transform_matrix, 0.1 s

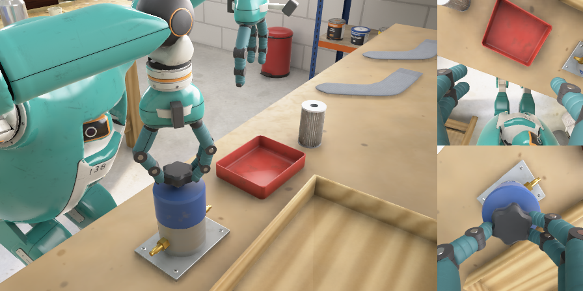R 423 -208 998, 0 0 -100, 81 59 0, 37, tips 0 -27 145, 12 28 147, -12 25 147. L 460 58 1073, 0 0 -100, 0 -100 0, 100, tips 0 59 146, 12 -58 146, -12 -58 146. Base. Camera 653 -664 1365, -28 80 -54, 94 33 -1
right matrix: -0.585 0.811 -0.002 0.423 0.811 0.585 -0.004 -0.208 -0.002 -0.004 -1.000 0.998; gripper: 0.037; thumb: 0.000 -0.027 0.145; index: 0.012 0.028 0.147; middle: -0.012 0.025 0.147
left matrix: 1.000 0.000 0.000 0.460 0.000 -1.000 0.000 0.058 0.000 0.000 -1.000 1.073; gripper: 0.100; thumb: 0.000 0.059 0.146; index: 0.012 -0.058 0.146; middle: -0.012 -0.058 0.146
base: 0.000 0.000 0.000

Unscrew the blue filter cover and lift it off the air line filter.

right matrix: -0.490 0.872 -0.011 0.421 0.872 0.490 -0.005 -0.205 0.001 -0.012 -1.000 1.000; gripper: 0.041; thumb: 0.000 -0.030 0.145; index: 0.012 0.032 0.147; middle: -0.012 0.028 0.146
left matrix: 1.000 0.000 0.000 0.460 0.000 -1.000 -0.001 0.059 0.000 0.001 -1.000 1.073; index: 0.012 -0.059 0.146
